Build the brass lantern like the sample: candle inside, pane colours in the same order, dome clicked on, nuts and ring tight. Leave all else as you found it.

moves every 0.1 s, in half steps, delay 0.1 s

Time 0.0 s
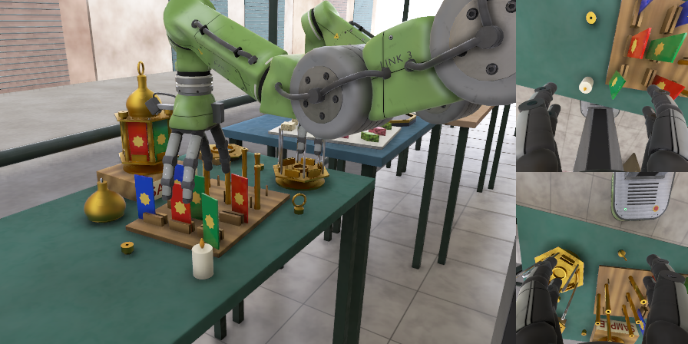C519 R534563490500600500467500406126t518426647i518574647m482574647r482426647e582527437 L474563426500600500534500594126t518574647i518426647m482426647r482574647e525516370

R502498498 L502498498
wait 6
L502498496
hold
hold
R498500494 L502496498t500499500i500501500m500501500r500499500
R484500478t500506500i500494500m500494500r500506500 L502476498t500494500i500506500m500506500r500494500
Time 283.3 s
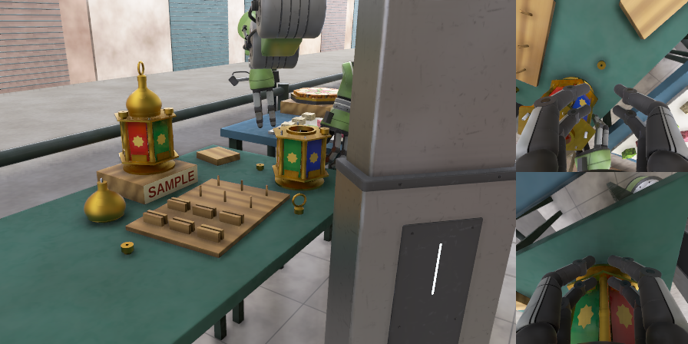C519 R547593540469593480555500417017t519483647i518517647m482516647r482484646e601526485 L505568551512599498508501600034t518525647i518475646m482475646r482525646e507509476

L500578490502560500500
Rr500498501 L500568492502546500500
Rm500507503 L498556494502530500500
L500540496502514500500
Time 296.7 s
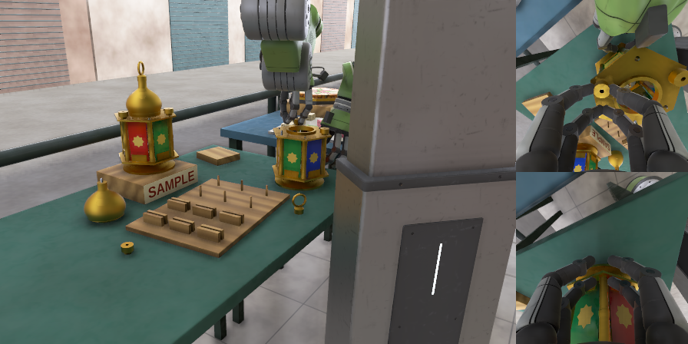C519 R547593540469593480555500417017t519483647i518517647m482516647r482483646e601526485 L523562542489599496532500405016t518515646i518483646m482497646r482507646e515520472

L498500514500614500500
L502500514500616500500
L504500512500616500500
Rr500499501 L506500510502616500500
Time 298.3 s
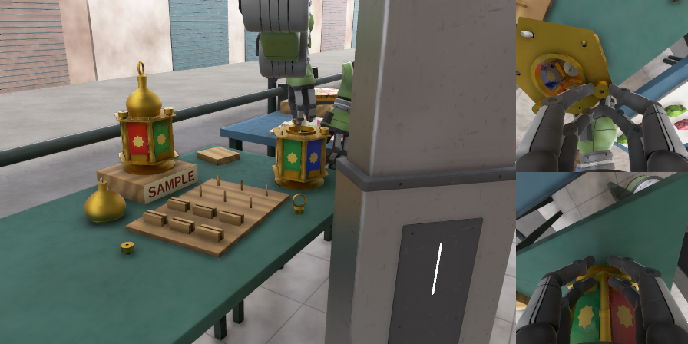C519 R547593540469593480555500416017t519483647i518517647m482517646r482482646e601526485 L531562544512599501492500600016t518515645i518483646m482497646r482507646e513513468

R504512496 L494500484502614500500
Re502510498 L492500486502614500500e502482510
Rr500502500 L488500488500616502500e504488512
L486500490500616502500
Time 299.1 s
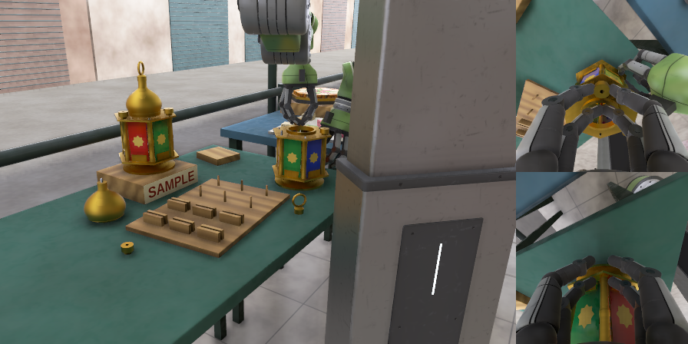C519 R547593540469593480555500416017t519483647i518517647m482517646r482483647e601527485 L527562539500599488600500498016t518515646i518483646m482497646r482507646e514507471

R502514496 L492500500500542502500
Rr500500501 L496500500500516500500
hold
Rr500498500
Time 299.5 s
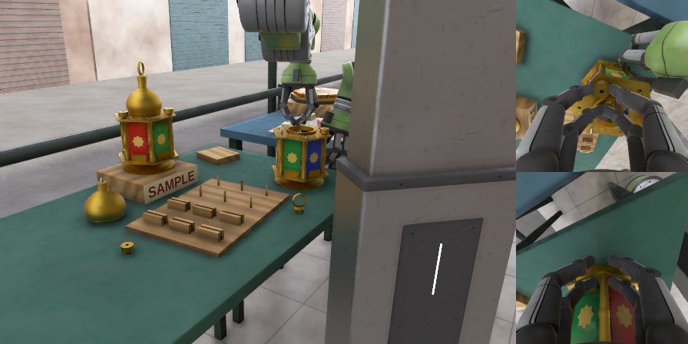C519 R547593540469593480555500417017t519483647i518517647m482516646r482485646e601527485 L526562539497599489596500471016t518515646i518483646m482497646r482507646e514506471

Rr500498500 Lt500486494i500521490m500522487r500478488
Rr500497500 Lt500495499i500507498m500508497r500492497
L498498500t500501500i500499500m500499500r500501500
Rr500499500 Lt500501500m500499500r500501500
L500498500t500501499i500498500m500499499r500501499
L500496500t500501499i500498500m500498499r500502499
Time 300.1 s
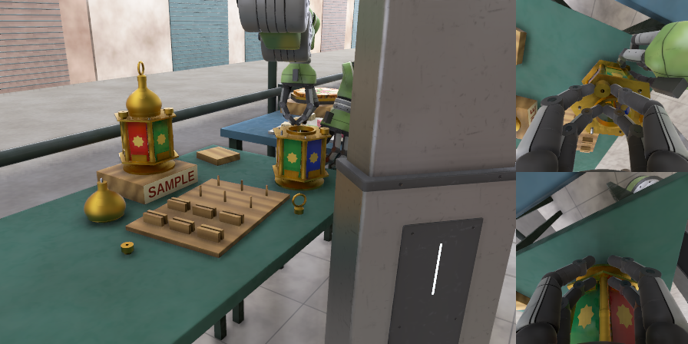C519 R547593540469593480555500417017t519483647i518517647m482517646r482483646e601527485 L526562539497599489596500471020t518518646i518482646m482495647r482509647e514506471

R502512496 Lt500505500i500494500m500493500r500507500
L498496498t500509500i500493500m500486500r500513500
L500496498500494500500t500507500i500496500m500484500
L504496498500472500500t500502500i500499500m500488500
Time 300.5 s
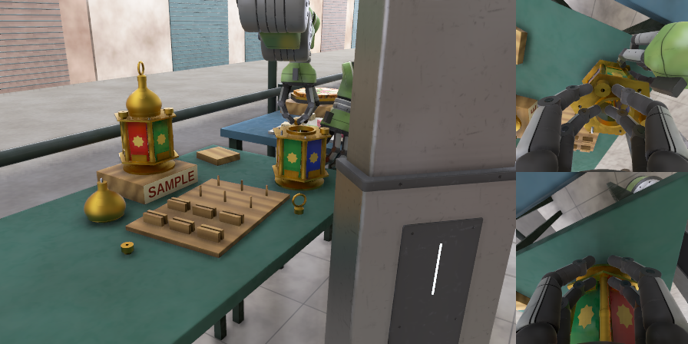C519 R547593540469593480555500417017t519483647i518517647m482517646r482483646e601527485 L526562539497599489596500471030t518523646i518477646m482489646r482515646e514505471

L508498500500444500500t500498500i500502500
L510500500500416500500t500497500
L514500502500396500500i500501500
L514498504500388500500
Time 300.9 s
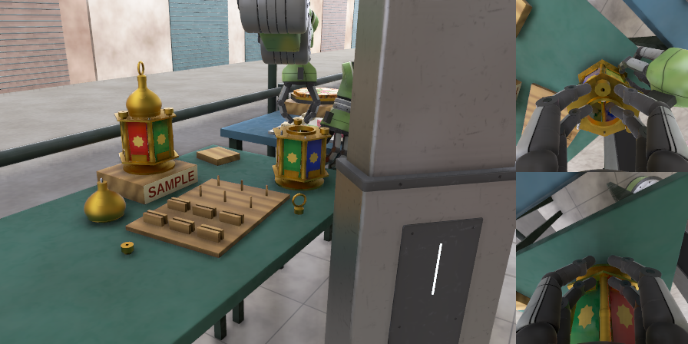C519 R547593540469593480555500417017t519483647i518517647m482517646r482483646e601527485 L527561539501599488600500509031t518524646i518477646m482477646r482522646e514508471

L514498506498386500500
L512500510498386500500
L508500512500386500500
L506500512500386500500
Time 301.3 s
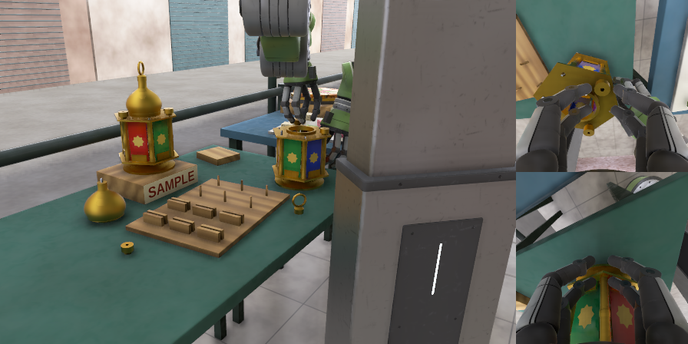C519 R547593540469593480555500417017t519483647i518517647m482517647r482483646e601527485 L530561541509599493561500580030t518524646i518477646m482477646r482522646e513514471

L502500512500386500500
L500500514500386500500
L496500514500386500500
L494500514500386500500
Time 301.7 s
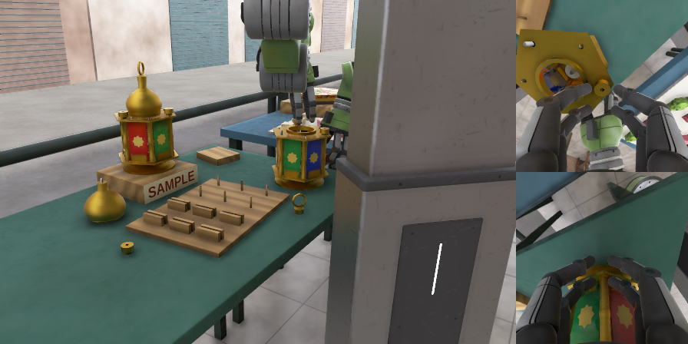C519 R547593540469593480555500417017t519483647i518517647m482517647r482483646e601527485 L531561544512599503481500598030t518524646i518477646m482477646r482522646e513521470

L490500512500384500500
L488500508498384500500
L488500506498386500500
L486498504500386500500
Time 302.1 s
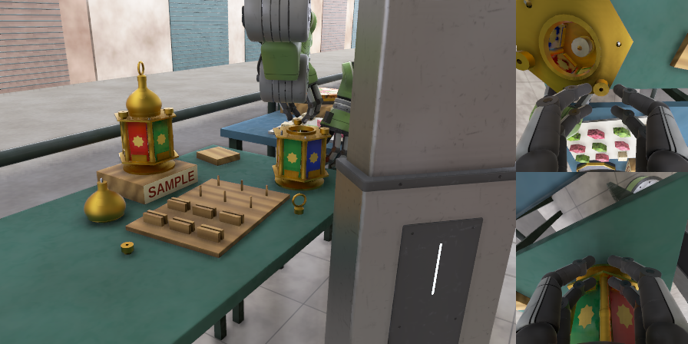C519 R547593540469593480555500417017t519483647i518517647m482517647r482483646e601527485 L529561547506599510414500551030t518524646i518477646m482477646r482522646e513526470

Rm500505503 L484500500500386500500
L486500498500386500500
L488500494500386500500
L488500492500386500500
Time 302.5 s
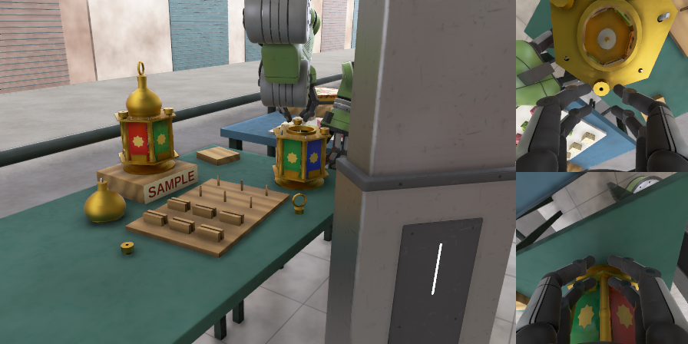C519 R547593540469593480555500417017t519483647i518517647m482517647r482483646e601527485 L525561548496599512404500471030t518524646i518477646m482477646r482522646e514528471

L488500490500386500500
L490500488498386500500
L494500486498386500500
L498500484500386500500
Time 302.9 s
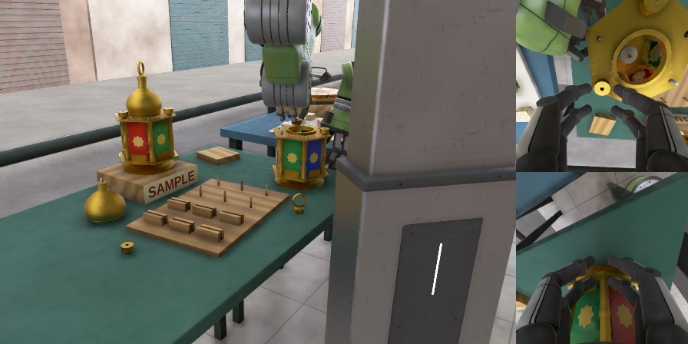C519 R547593540469593480555500417017t519483647i518517647m482517647r482483646e601527485 L523561545489599505458500409030t518524646i518477646m482477646r482522646e515528473

L500502482500390500500
L502502486500406500500
L502502490500426500500
L502500494500458500500
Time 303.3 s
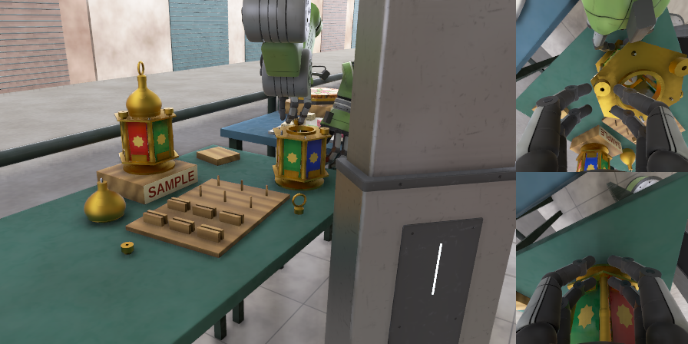C519 R547593540469593480555500417017t519483647i518517647m482517647r482483646e601527485 L523561542489599496534500406030t518524646i518477646m482477646r482522646e515523473

L500500498500484500500
hold
hold
Lt500499500i500502500m500502500r500499500
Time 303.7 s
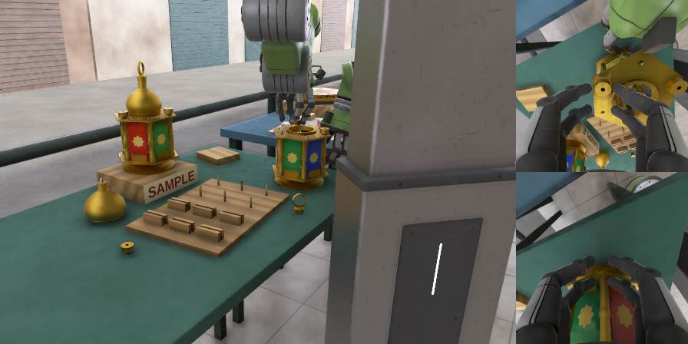C519 R547593540469593480555500417017t519483647i518517647m482517647r482483646e601527485 L523562541490599494552500415030t518523646i518477646m482477646r482522646e515522473

L500502498t500493500i500504500m500505500r500496500
Lt500497500
L500502500500506500500t500497500i500504500m500505500
L498500504500528500500t500497500i500504500m500504500r500496500
L496500506500556500500i500504500
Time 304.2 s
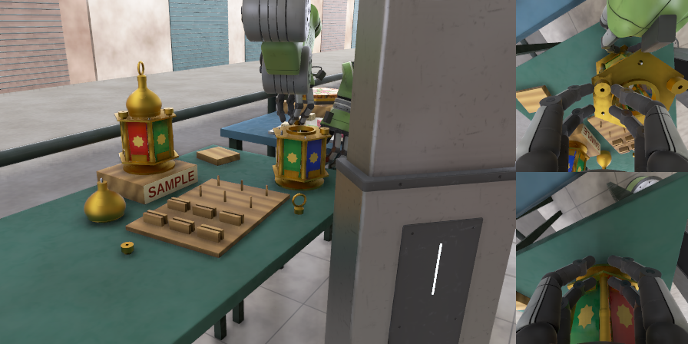C519 R547593540469593480555500417017t519483647i518517647m482517647r482483646e601527485 L523562541489599494548500412022t518519646i518481646m482482646r482519646e515522473

L498500510502584500500t500501500i500501500m500501500r500501500
L498500514502602500500t500488495i500519492m500519492r500483493
L500500514500610500500t500475488i500536480m500535480r500466481
L504500512500612500500t500467481i500545469m500542469r500458471
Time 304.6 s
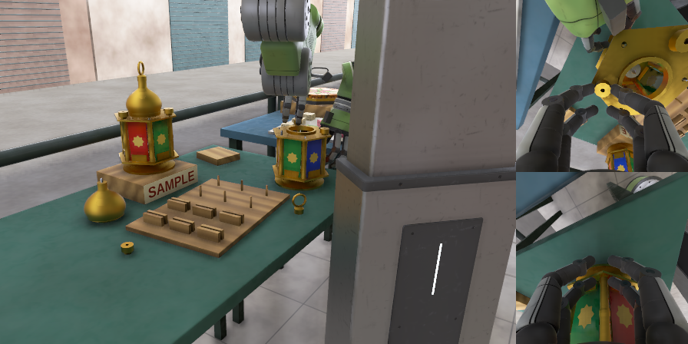C519 R547593540469593480555500417017t519483647i518517647m482517647r482483646e601527485 L523562544488599502487500401017t519517646i518484646m482493643r482510643e515523471

L508500512500612500500t500470483i500543471m500531478r500469478
L508500510500612500500t500471484i500541474m500529481r500471481
L510498508500612500500t500473486i500539476m500526483r500473483
L512498504502612500500t500475487i500538478m500525484r500475485
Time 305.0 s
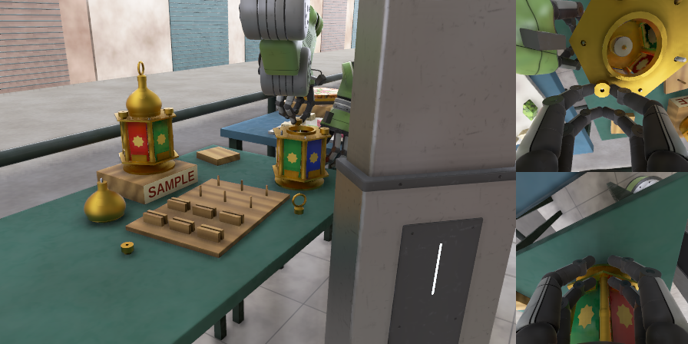C519 R547593540469593480555500417017t519483647i518517647m482517647r482483646e601527485 L524562547493599510418500443015t519516645i518484646m482496641r482506642e514522469

L514498502502612500500t500476488i500536479m500523485r500476486
L514498498500612500500t500477489i500535481m500522487r500477487
L514500496500614500500t500478490i500534482m500521488r500478488
L512500494500614500500i500533482m500520488r500479488
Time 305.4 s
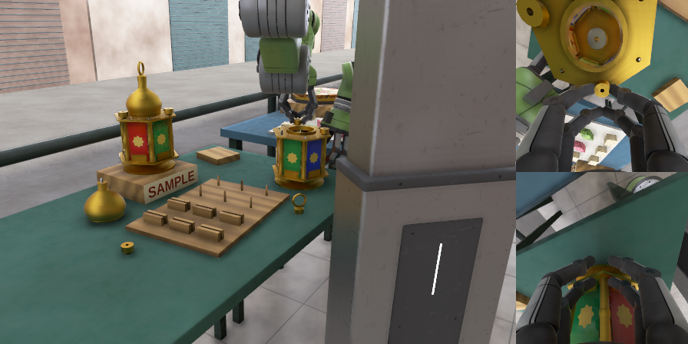C519 R547593540469593480555500417017t519483647i518517647m482517647r482483646e601527485 L528562548502599512402500521016t519516645i518484646m482496642r482506642e513521467

L510498490500612500500t500479491i500532484m500519489r500480489
L508500488500612500500t500480491i500531484m500518489r500481490
L506500486500612500500t500482492i500529486m500517491r500483491
L504500484500612500500t500483492i500527487m500515492r500485492
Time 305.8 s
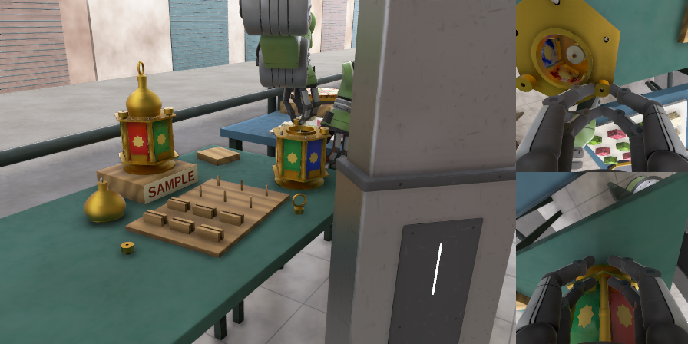C519 R547593540469593480555500417017t519483647i518517647m482516647r482483646e601527485 L531562546510599506450500586016t519516646i518484646m482496642r482506642e513518467

L500500484500614500500t500484493i500525488m500513493r500487493
L496500484500614500500t500485494i500524489m500512494r500488494
L494500484500612500500
L492500486500612500500t500486494i500523490m500511495r500488495
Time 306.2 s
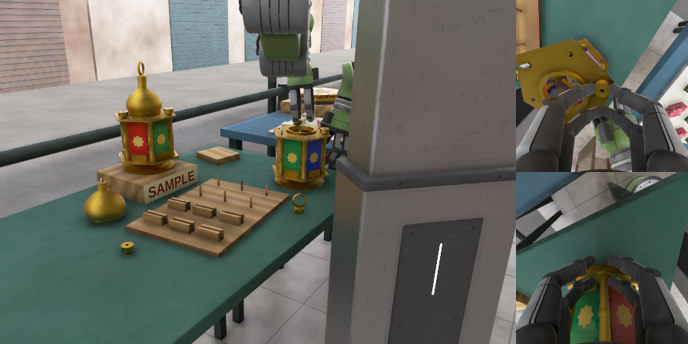C519 R547593540469593480555500417017t519483647i518517647m482516647r482483646e601527485 L531562542512599496530500595016t519516646i518484646m482496642r482507642e513513469

L488500488502614500500i500522490r500489495
Rm500506502 L486500490502614500500i500521491m500510495r500490495
L486500494500612500500t500487495i501520492m500509496r500491496e504488508
L484500496500610500500m500508496e504496508
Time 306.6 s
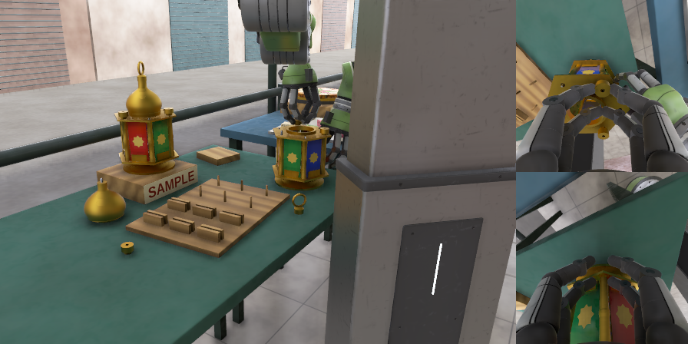C519 R547593540469593480555500417017t519483647i518517647m482516646r482483646e601527485 L529562539505599490591500542016t519517646i518484646m482495643r482507643e513507470

L486500498500594500500t500487495i501519492r500492496e502498502
Rm500506503 L490500500500574500500t500487495e502494500
Rm500506503r500500501 L494500500500542500500t500488495i501517493m500507497r500493497
R504514496 Li501517493
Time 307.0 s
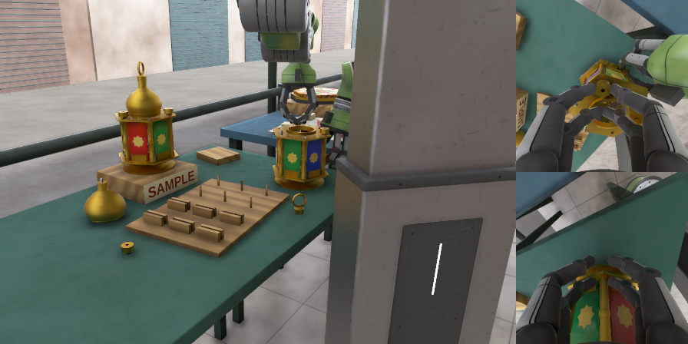C519 R547593540469593480555500417017t519483647i518517647m482517646r482483646e601527485 L526562539498599488598500481017t519517646i518484646m482495643r482507643e514506471

Lm500506497r500494497
Rr500500501 Li501516494
Lt500491497i501512496m500505498r500495498
Lt500497499i500504499m500502499r500498499
L500498500t500501500i500499500m500499500r500501500
R504514494m500505503 Lt500501500m500499500r500501500
L500498500t500502500i500498500m500498500r500502500
L500496500t500502500i500498500m500498500r500502500
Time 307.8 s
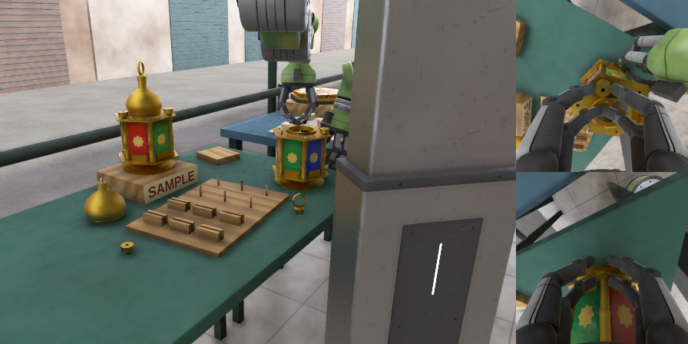C519 R547593540469593480555501416017t519483647i518517647m482517647r482484647e601527485 L526562539498599488598500479020t519519647i518483647m482494643r482509643e514506471

Lt500505500i500495500m500492501r500508501
L502496500m500487502r500510502
R502512496 L502496500500496500500t500501500m500487503r500510503
L506496500500472500500m500491502r500507502
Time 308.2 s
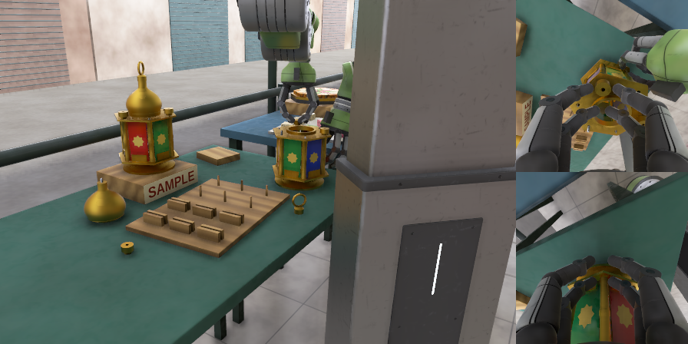C519 R547593540469593480555500416017t519483647i518517647m482517647r482484647e601527485 L526561539498599488598500479029t519523647i518479647m482487644r482515644e514505471

Rr500499500 L508498498500442500500t500499500m500495501r500505501
L512498500500412500500
L514500502500392500500m500498500
L514500506500384500500
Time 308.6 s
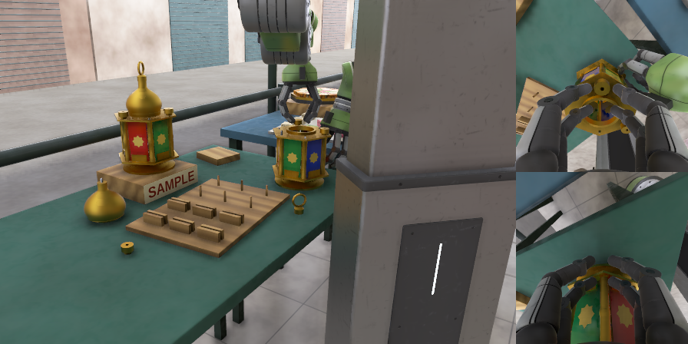C519 R547593540469593480555500417017t519483647i518517647m482517647r482484647e601527485 L528561539502599488598500518029t519523647i518477647m482478646r482522646e514508471

L512500508500380500500
L510498512498380500500
Rm500505502 L508500512498382500500
L504500514500382500500
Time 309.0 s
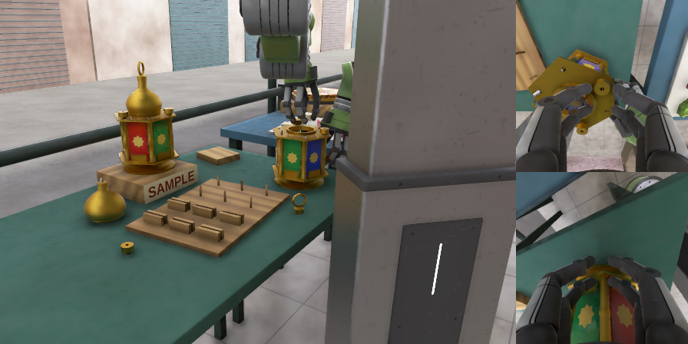C519 R547593540469593480555500417017t519483647i518517647m482517647r482483647e601527485 L531561541510599494550500587029t519523647i518477647m482477646r482523646e513515471

Rr500500499 L500500514500380500500
L496500514500380500500
L496500514500380500500
L492500512498382500500
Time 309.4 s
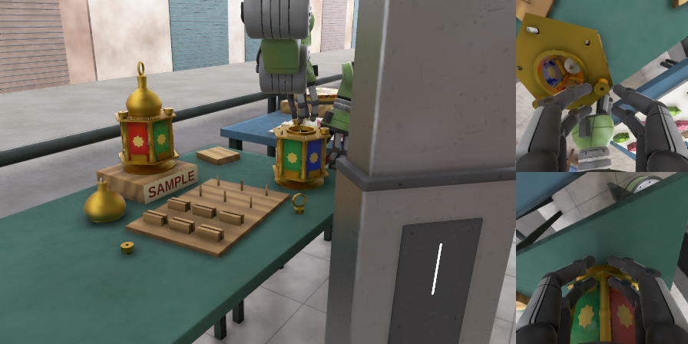C519 R547593540469593480555500417017t519483647i518517647m482517646r482483646e601527485 L531561545511599505465499594029t519523647i518477647m482477646r482523646e513522469

R504512496r500500501 L488500510498382500500
L486500508500380500500
Rm500505503 L486500504500380500500
L486500500500380500500
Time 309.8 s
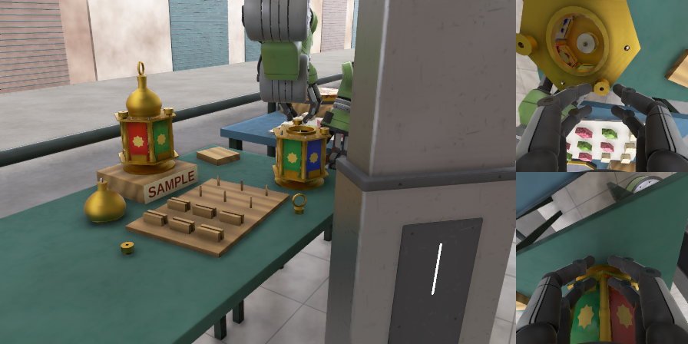C519 R547593540469593480555500417017t519483647i518517647m482517646r482483646e601527485 L528561548504599512406500534029t519523647i518477647m482477646r482523646e513526469

L486498498500382500500
L486500494500382500500
L488500492500382500500
L490502488498380500500
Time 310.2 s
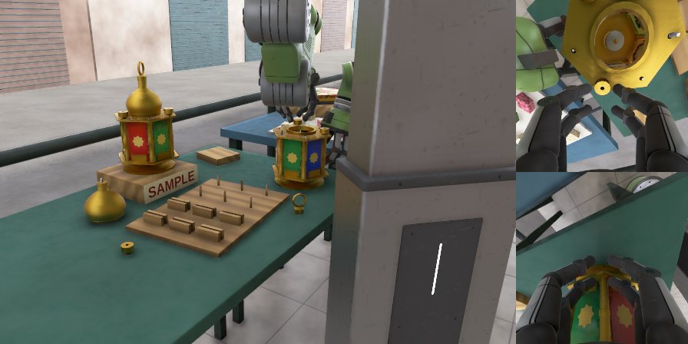C519 R547593540469593480555500417017t519483647i518517647m482517647r482483647e601527485 L525561547494599511414500450029t519523647i518477647m482477646r482523646e514528471

L492500486500380500500
L494502484500382500500
L498502484500386500500
L500502486500402500500
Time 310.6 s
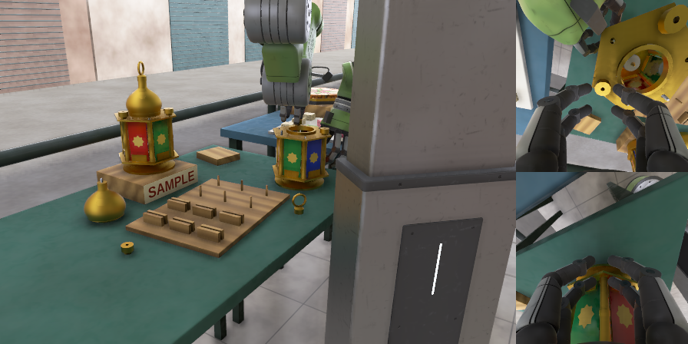C519 R547593540469593480555500417017t519483647i518517647m482517647r482483647e601527485 L523561544488599502484500401029t519523647i518477647m482477646r482523646e515527473

L502502490500424500500
Rm500505502 L502502494500456500500
hold
hold
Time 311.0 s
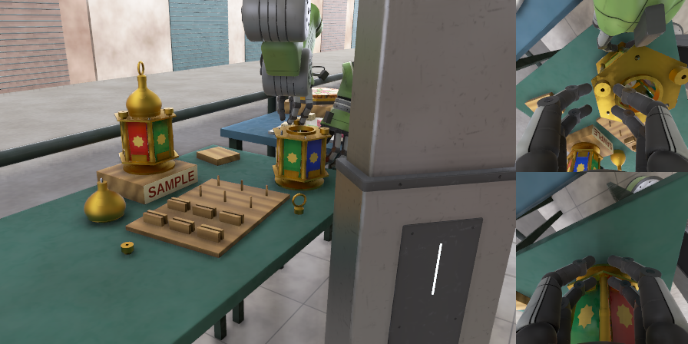C519 R547593540469593480555500417017t519483647i518517647m482517647r482483647e601527485 L523562542488599495539500408029t519523647i518477647m482477646r482523646e515523473

hold
Lt500495500i500505500m500504500r500496500
L500502498
Lt500495500i500505500r500496500
Rm500504502 L500502500500504500500t500496500i500505500m500504500r500496500
